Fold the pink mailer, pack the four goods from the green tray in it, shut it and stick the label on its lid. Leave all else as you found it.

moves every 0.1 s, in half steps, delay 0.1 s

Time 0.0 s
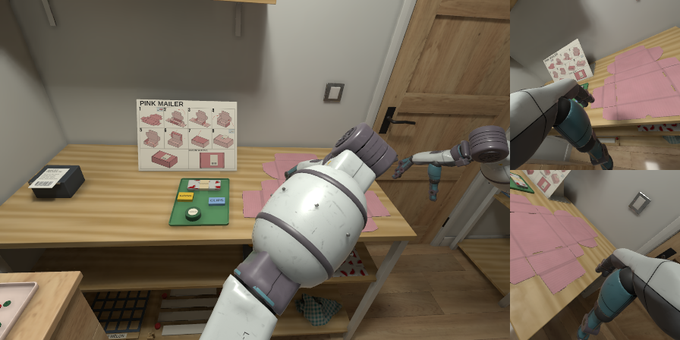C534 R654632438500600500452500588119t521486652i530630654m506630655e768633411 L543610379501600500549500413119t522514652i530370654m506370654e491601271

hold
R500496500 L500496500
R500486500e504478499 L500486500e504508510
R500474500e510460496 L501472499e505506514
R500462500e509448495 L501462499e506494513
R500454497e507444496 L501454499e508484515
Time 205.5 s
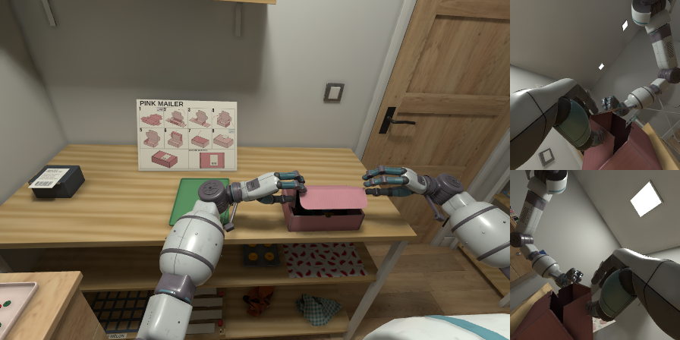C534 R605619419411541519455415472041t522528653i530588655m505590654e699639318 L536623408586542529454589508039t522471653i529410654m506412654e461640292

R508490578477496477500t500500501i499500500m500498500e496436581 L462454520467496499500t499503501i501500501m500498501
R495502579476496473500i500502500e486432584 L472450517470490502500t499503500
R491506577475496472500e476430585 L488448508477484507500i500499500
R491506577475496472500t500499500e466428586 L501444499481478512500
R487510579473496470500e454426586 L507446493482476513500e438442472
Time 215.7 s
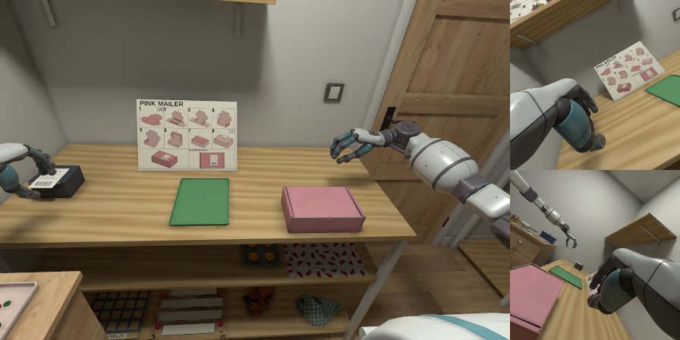C534 R588620458433574498426433498014t521541653i530575654m506575655e674607358 L358608385509592539503539408052t521478653i530406655m505405654e414558250

L431506500506494500500
L474502501
hold
hold
hold
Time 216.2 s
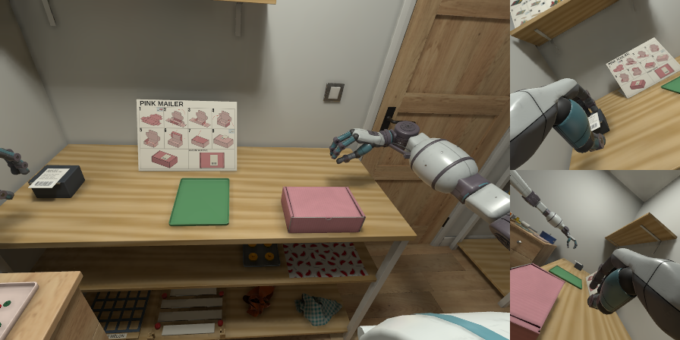C534 R588620458433574498426433498014t521541653i530575654m506575655e674607358 L346609385508590542506542409052t521478653i530406655m505405654e414561255

hold
L499504501
L497502500
hold
hold
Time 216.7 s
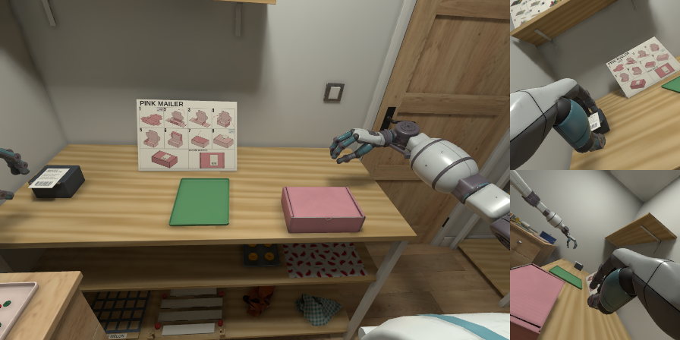C534 R588620458433574498426433498014t521541653i530575654m506575655e674607358 L346609385508590542506542409052t521478653i530406655m505405654e414561256

hold
hold
B503501500
B513506500
B527513500
B540520501
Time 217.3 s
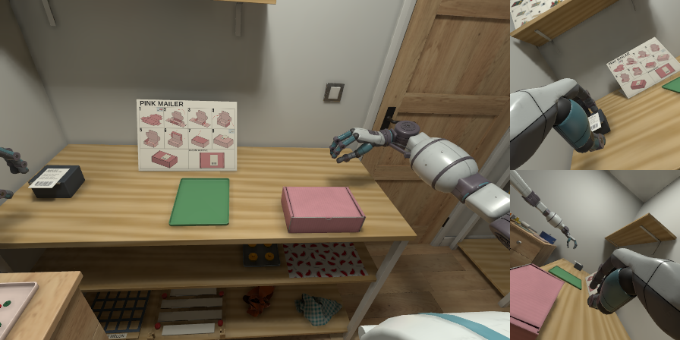C534 R587619460433574499426433498014t521541653i530575654m506575655e672607363 L345607386507590543506543410052t521478653i530406655m505405654e412561260

L493516514499500499500 B548523501
L494514511 B549523501
B542520501
B530515501
B515507500
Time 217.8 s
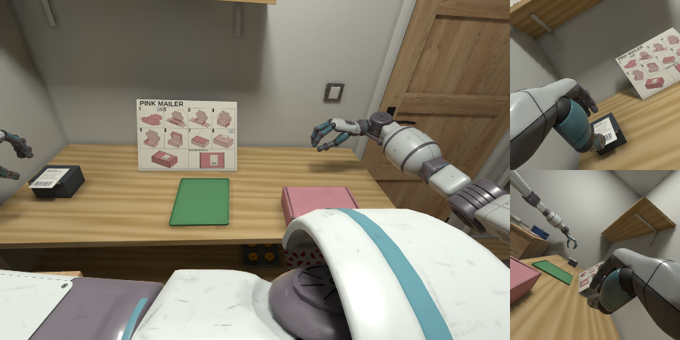C534 R572621485433575497425433498014t521541653i530575654m506575655e658607386 L330611411508590542507541409052t521478653i530406655m505405654e399561282

hold
hold
hold
hold
hold
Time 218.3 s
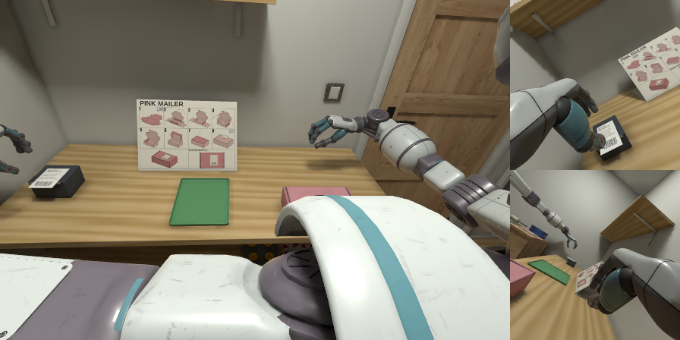C534 R572620485433574498426433498014t521541653i530575654m506575655e658607386 L330608411507590543507542410052t521478653i530406655m505405654e399561282

hold
hold
hold
L497544505
L491594514500498503500
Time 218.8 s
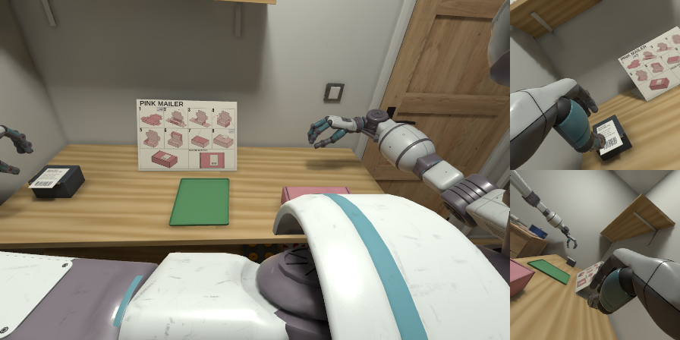C534 R572620485433574498426433498014t521541653i530575654m506575655e658607386 L329609411507590543507542410052t521478653i530406655m505405654e399562284

L490622522500496503500
L487612525
L492592531e519570561
L498566540e524572567
L499538541e524552564
